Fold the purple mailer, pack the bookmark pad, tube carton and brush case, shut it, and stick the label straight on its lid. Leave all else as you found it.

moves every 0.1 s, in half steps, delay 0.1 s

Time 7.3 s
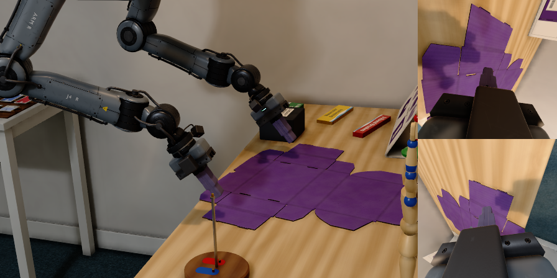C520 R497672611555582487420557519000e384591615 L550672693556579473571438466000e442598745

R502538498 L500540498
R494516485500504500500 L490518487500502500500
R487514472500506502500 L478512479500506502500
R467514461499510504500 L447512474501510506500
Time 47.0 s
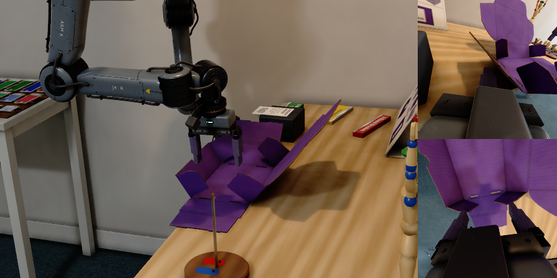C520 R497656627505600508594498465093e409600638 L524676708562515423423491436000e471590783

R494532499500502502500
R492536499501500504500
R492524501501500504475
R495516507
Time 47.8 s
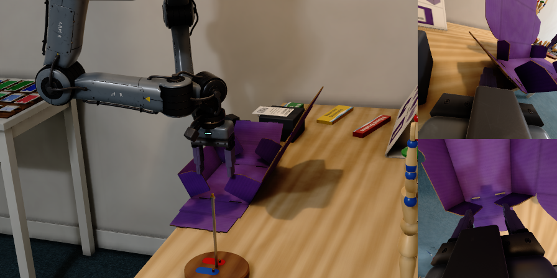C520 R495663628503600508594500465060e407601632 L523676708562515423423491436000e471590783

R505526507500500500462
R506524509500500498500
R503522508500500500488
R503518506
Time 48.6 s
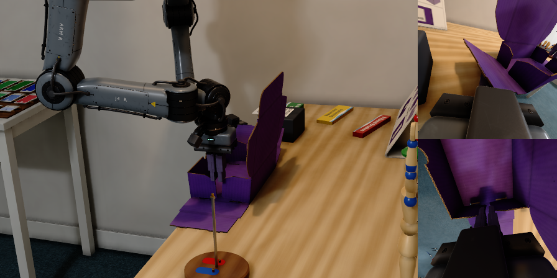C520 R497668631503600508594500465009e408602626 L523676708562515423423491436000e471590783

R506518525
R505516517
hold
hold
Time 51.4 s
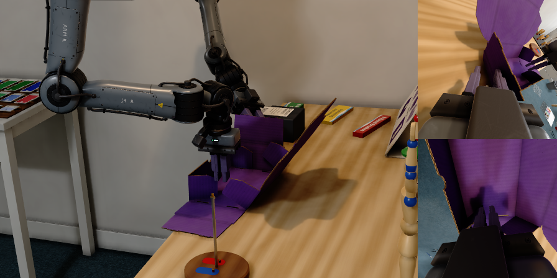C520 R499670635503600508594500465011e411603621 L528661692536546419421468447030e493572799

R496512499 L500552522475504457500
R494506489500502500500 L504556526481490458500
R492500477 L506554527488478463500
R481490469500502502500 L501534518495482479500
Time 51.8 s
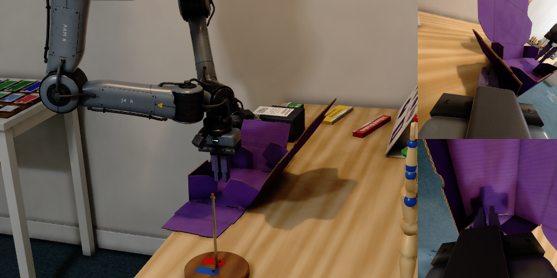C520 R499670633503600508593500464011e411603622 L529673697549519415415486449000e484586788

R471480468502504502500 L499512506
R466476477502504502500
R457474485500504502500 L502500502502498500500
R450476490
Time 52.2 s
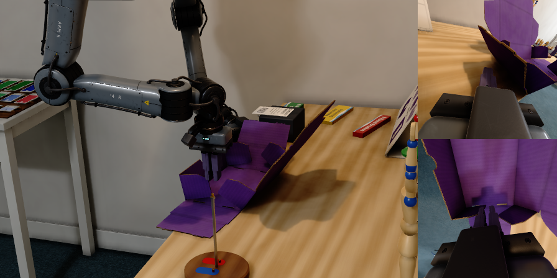C520 R492665627502600510592502461011e407601631 L529676699554515417417491444000e478591781

R453476495500502502540
R479472495500502502540
R507468491500502502540
R532476483500502502540 L502500500
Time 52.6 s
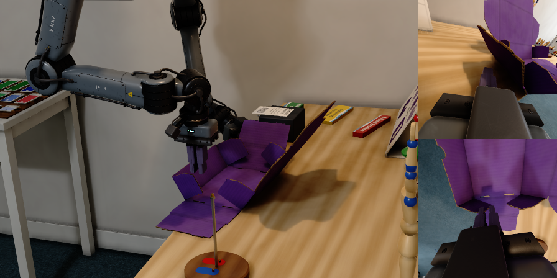C520 R485659626501600510591503460011e401597640 L529676699555515418418491444000e477591781

R543488477500504502540
R546494472500504502540e548516494
R544494473500504502540e540516485
R527496481500502502540e524510488
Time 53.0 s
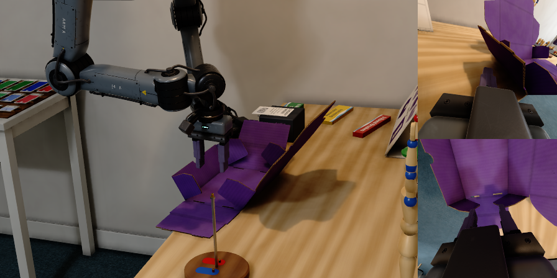C520 R494656621500599510590505457056e411599644 L529676699555515418418491444000e477591781

R509498494500502500530e507504495
hold
hold
hold
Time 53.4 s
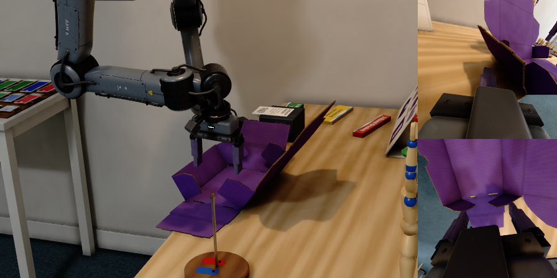C520 R496656619499599510590505456094e414600643 L529676699555515418418491444000e477591781

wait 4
R498502498
hold
hold
hold
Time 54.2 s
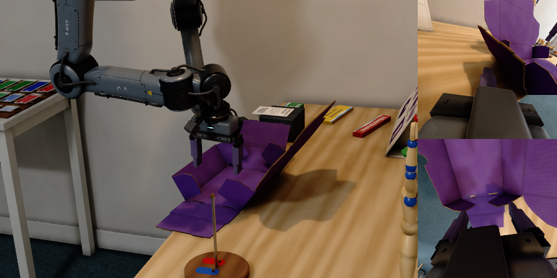C520 R496656619500599510590505456094e414600643 L529676699555515418418491444000e477591781

R483514507500504502500
R469526511500508502500
R473528508
R490520504
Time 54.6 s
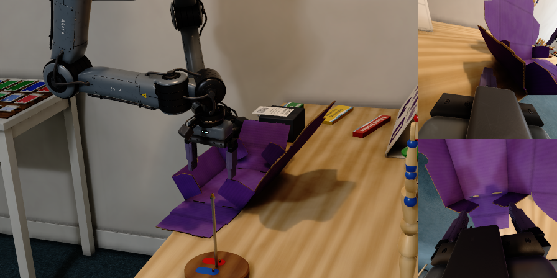C520 R492660620499599510588506453094e410600642 L529676699555515418418491444000e477591781

R496512503
R489512506500500500500
R485514508498500498500
R489516508497500496475
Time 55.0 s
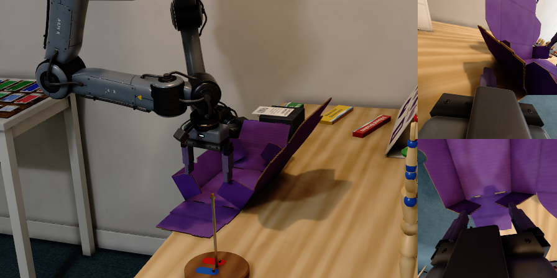C520 R490662621500600510588504453093e406599640 L529676699555515418418491444000e477591781

R495516505500500498500
R502516502500500500461
R504518501
R505520503502500502460
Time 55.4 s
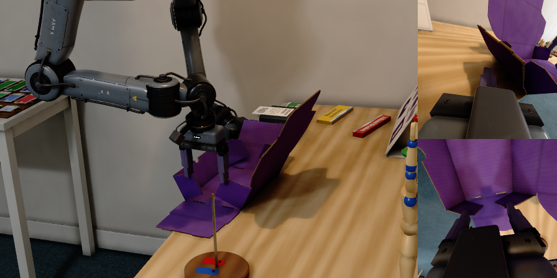C520 R490663622504600508588500453078e401599634 L529676699555515418418491444000e477591781

R505520505502500502470
R505518505500500502474
R505514505500500500500
R503512504500500498492
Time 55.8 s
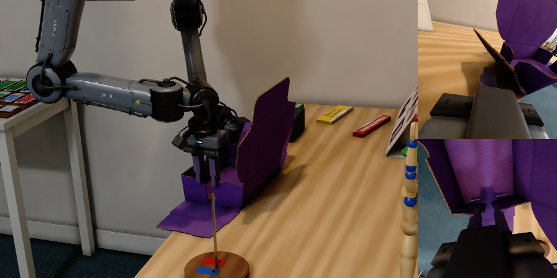C520 R490666623503600508588501453030e402600632 L529676699555515418418491444000e477591781

R503516506 L500500500500502500500
R503516506500500498497 L502500498
R505518507 L502500500500502500500
R505518507 L502500498500504500500
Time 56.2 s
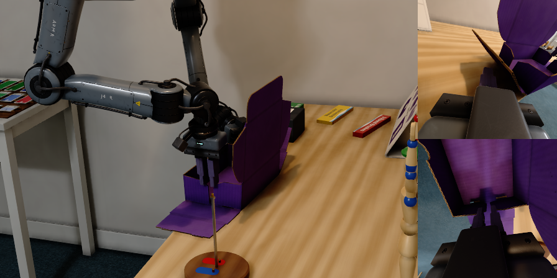C520 R491667623505600508588500453017e402600629 L529676698554515417417491445000e478591781

R509518517
R512516522 L504498499500502500500
R512516524 L500500500500502500500
R509516521 L500500500500502500500
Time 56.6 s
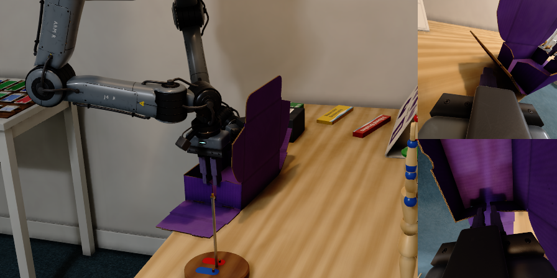C520 R493668627505600508588500453017e403600627 L529676698552515416416491446000e479591781

R504514512 L500500498500502500500
hold
hold
hold
R500516500498500500497
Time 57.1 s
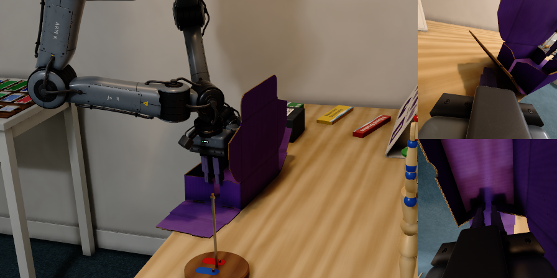C520 R494668629504600508588500453018e404601626 L529676697551515415416491447000e479591781

R500520500
R500522500
hold
hold
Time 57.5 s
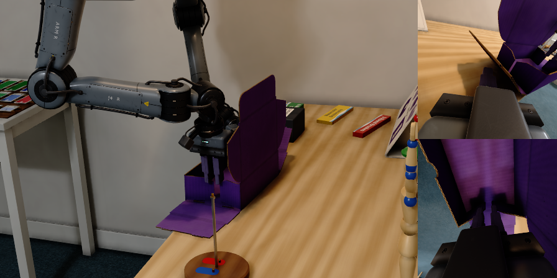C520 R494669629504600508588501453018e404601625 L529676697551515415416491447000e479591781

R500520500
hold
hold
L501478492504510514500
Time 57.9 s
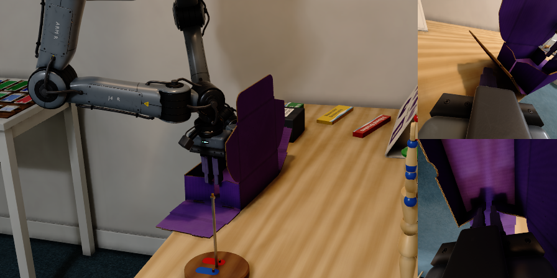C520 R494669629503600508588501453016e404601625 L529676697551515415416491447000e479591781

L499458480508520525518e566446558
L507452479511518531500
L508458476513510532540
L508458474519500531500
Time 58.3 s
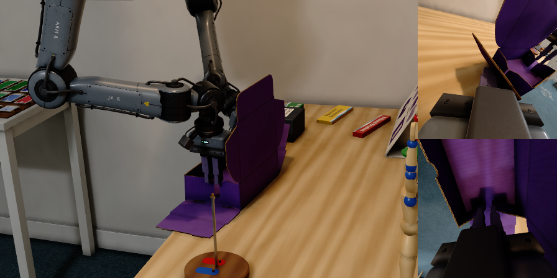C520 R494669629503600508588501453016e404601625 L530668693538529412413478455000e490582790

L508458474523494531540
L504460475525490532540
L502462473529486532538
L495466468531484529500
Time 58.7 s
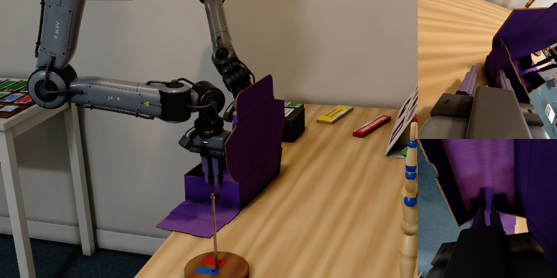C520 R494669629503600508588501453016e404601625 L531659687533553422423467445054e497573797

L492474465530486526500
L487488457524490521500
L488502451516492514500
L484518452511494508500
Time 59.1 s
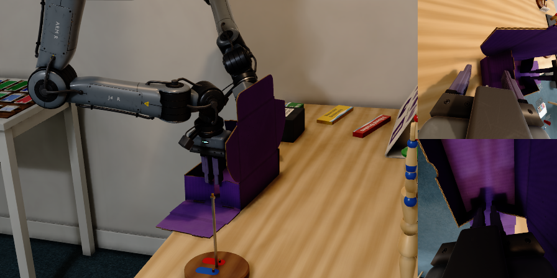C520 R494669629503600508588501453016e404601625 L529655679528572437435467432070e501574795

L485526458507496503500
L490518473
L496508488
hold
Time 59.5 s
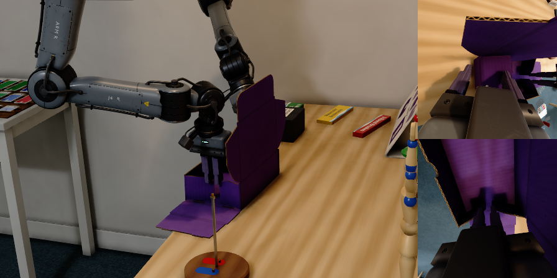C520 R494669629503600508588501453016e404601625 L526658672528576441437468429070e500582787

hold
R500516500 L495522493505494495500
R500514500 L490540487513490492497e482536464
R500514498 L489550492520484489500
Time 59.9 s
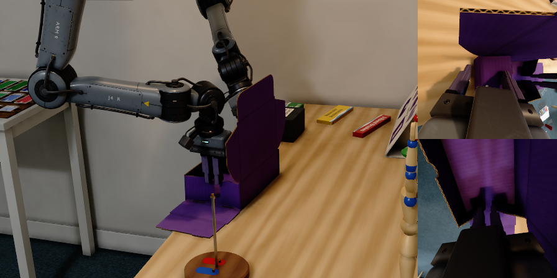C520 R494669629503600508588501453016e404601625 L526661670531577444438472427070e499584786

L492550503526480486492
L489552508528478485500
L487552510526480488474
L492542513521486491500
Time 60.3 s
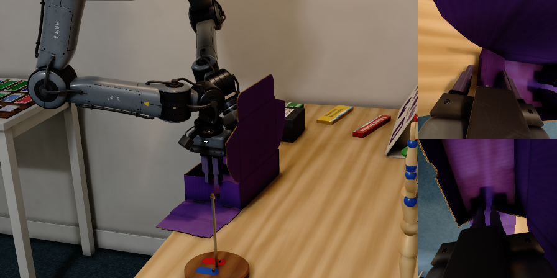C520 R494669629503600508588501453016e404601625 L524671670545581463448491415056e492593774

L497530517513492494476
L503522516
L502514512504498497490
L501510508502500500475
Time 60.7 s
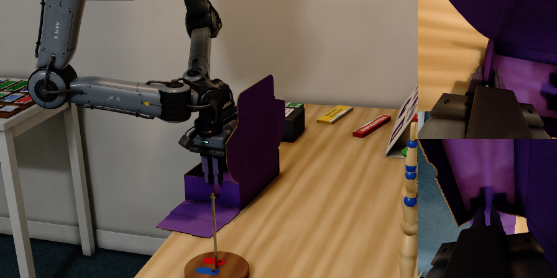C520 R494669629503600508588501453016e404601625 L524676673550582472452499412021e490597768

R500514500500502498506
R500508500 L498502500500500500500
R500500500498500498517 L498500500
R500488500 L498496498
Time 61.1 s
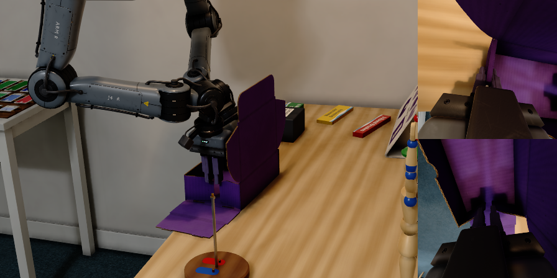C520 R494668630504600508588501452020e404601626 L524676674550582473453500412013e490597768

R493482495 L498494498
R495486495 L498494500
L502494502
L502494500
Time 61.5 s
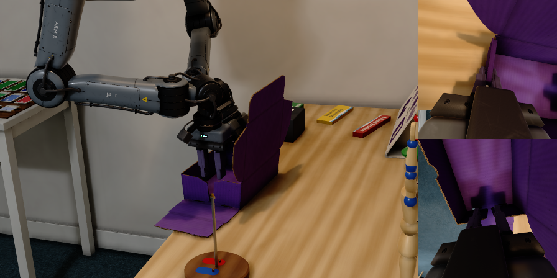C520 R494665629504600507588500452033e403600627 L524675674550582473452500412013e490597768

L500496498
hold
hold
hold
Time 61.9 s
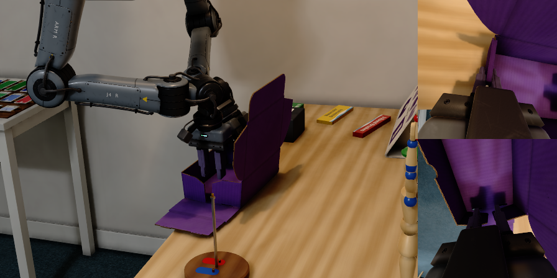C520 R494665629504600507588500453033e403600626 L524675673550582473453500412013e490597768

R491472493502508489497 L500514500500500500507e506500497
R475448484502516477500 L500526500
R455464475503528465500e382446448 L496524499
R448488464505536453500e357416393 L496526501
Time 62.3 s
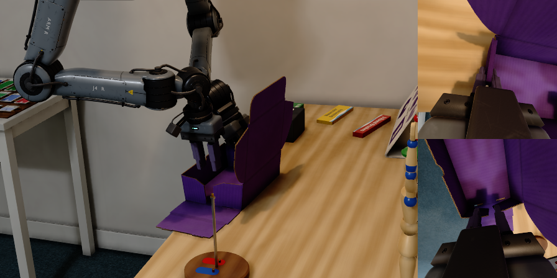C520 R491658627516598508583491445030e396597628 L524676673551582473453500412013e490597768

R441496459505540444497e361392401 L494532501
R439496459505540442500 L494534501500500500507
R439498459503540443497 L494530501
R443504458503542445500 L496530501
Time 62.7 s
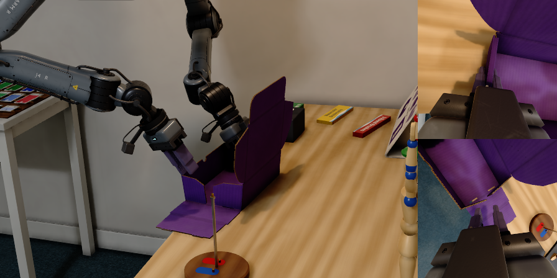C520 R478657619555584501554466423024e368577611 L524679673550582473453500412014e490597767

R447514462505542444497
R448524466510540446500
R451540473520538448497
R460554480528534449500 L498524500
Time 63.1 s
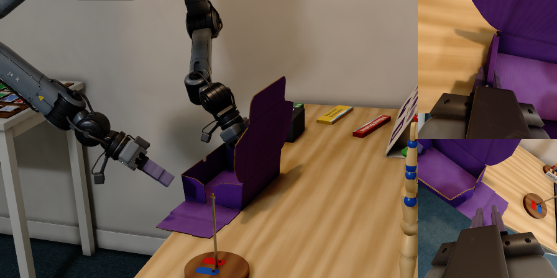C520 R467661612581556485512458410018e359565620 L524679673549583473453500412014e490597767

R470568487530532449497 L498510500
R472578490531530451500 L496498503
R477576498529528455497 L487494506497494496500
R481570497528526459500 L478498512500488498500
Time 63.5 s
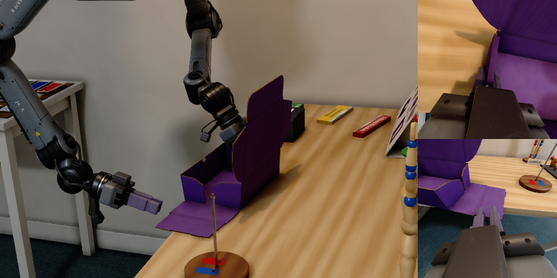C520 R460677609592527473477483404012e369578630 L523678674550582473453500412014e490597767

R486554498521520468497 L472500513500486500500
R492528499 L470500515500484500500
R496508501502502498497 L472500513500486500500
hold
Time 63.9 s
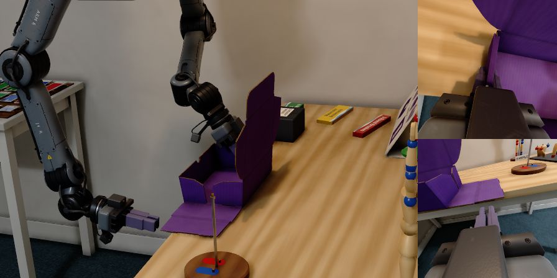C520 R458686609593513465465500406001e386591635 L517678677553582479463500407014e485599766

hold
hold
hold
hold
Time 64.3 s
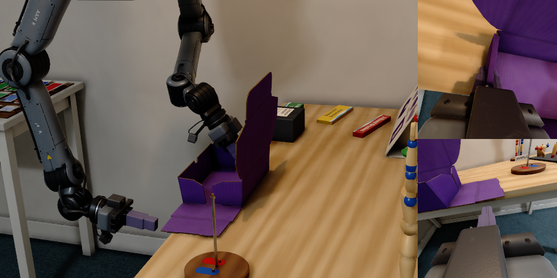C520 R458686609593514465465500406000e386591635 L516678677553582480465500406014e484599765

hold
L500500498
hold
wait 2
L500508500
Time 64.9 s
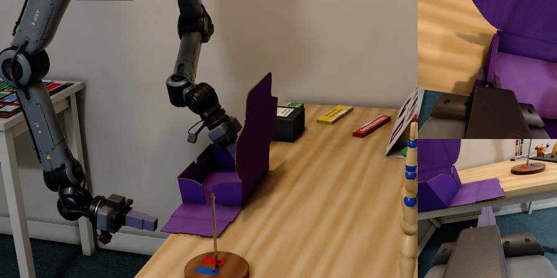C520 R458686609593514465465500406000e386591635 L516678677553582480465500406014e484599765

L500516500
L500522500
L498526500
L496526503
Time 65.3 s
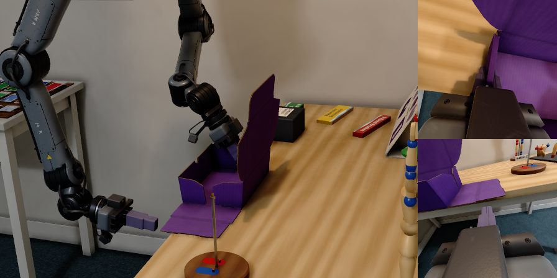C520 R458686609593514465465500406000e386591635 L517679677551583480465499406014e484599765

L496526503e503504491
L496526503
R496500499 L496524503
L496518503
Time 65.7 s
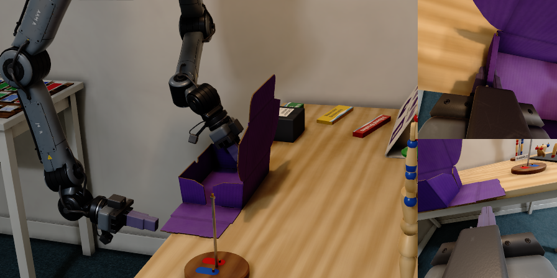C520 R459686609593514465465500406000e386591635 L517679677551583480465499406014e484599765

L496508503
L496500503
L498494502
L498494500
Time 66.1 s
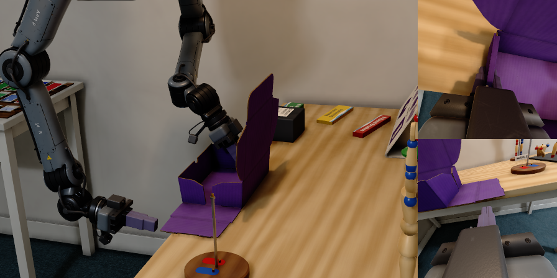C520 R458686609593514465465500406000e386591635 L516679677553583480465500406014e484599765

L500496500
hold
hold
L500508500
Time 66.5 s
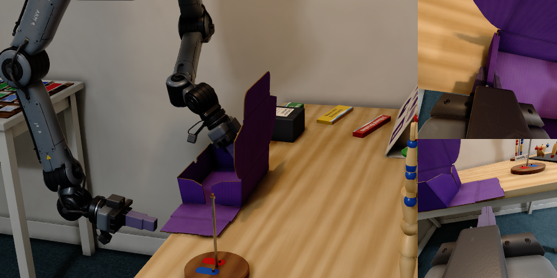C520 R458686609593514465465500406000e386591635 L516678677553582480465500406014e484599765

L500516500
L500520500
L500526500
L498528502
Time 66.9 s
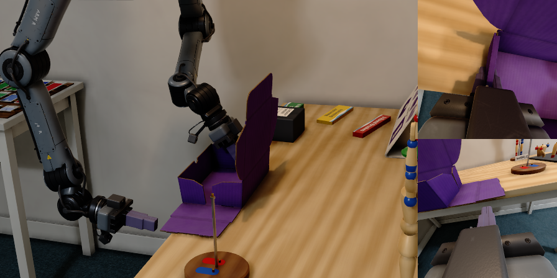C520 R458686609593514465465500406000e386591635 L516679677551583480465499406014e484599765

hold
L498528502
L498526502
L498516502
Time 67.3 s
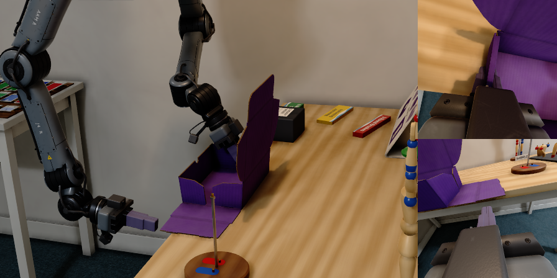C520 R458686609593514465465500406000e386591635 L517680677551584480465499406014e484599765

L498506502
L498498502
L498492502
L500494500
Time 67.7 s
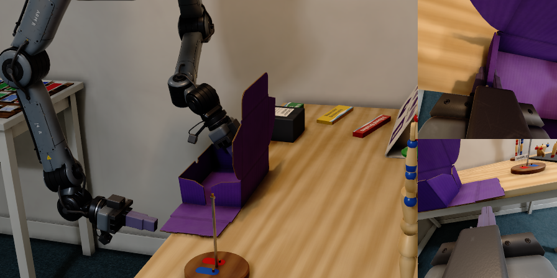C520 R458686609593514465465500406000e386591635 L516679677552583480464500407014e484599765

hold
hold
hold
R521510491 L500500500500500500490
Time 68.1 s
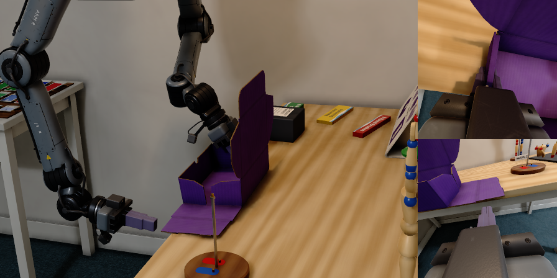C520 R458686609593514465465500406000e386591635 L516678677553582480465500406014e484599765

R539520480
R549514476
R542502481
R523476490502490500500
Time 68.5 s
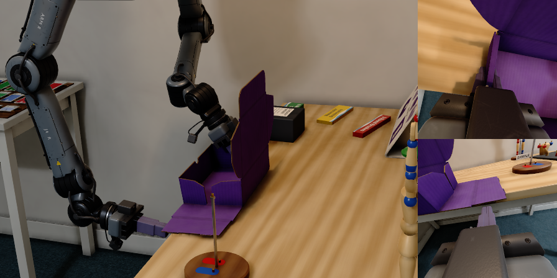C520 R466689605593513465465500406000e391594633 L516678677553582480465500407014e484599765

R510452498504478499500
R501442506507470503500 L498500498
R506442513509466505500
R513444518512462510500
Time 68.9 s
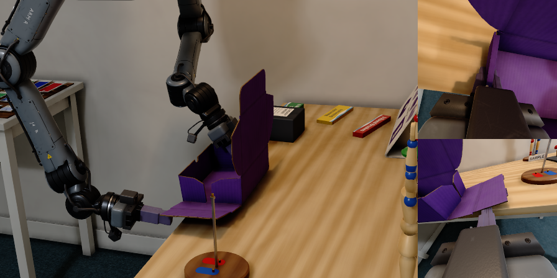C520 R468679605597516482481503402000e381589626 L516678677553582479465499406013e484599765

R517446520515462518518
R523452515520470525500
R532456509521478531540
R539460504519486533500
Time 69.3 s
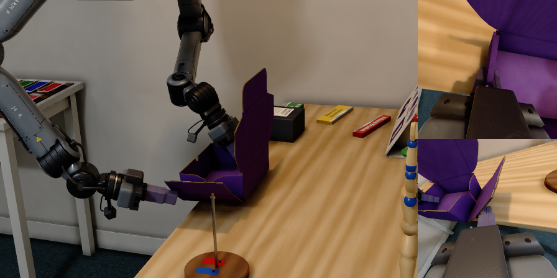C520 R472668609594532509504515401001e369578611 L516678677553582479466498406013e484599765

R541462504518492534500
R543466501513498532500
R543470503511502531520
R545472505509504531500
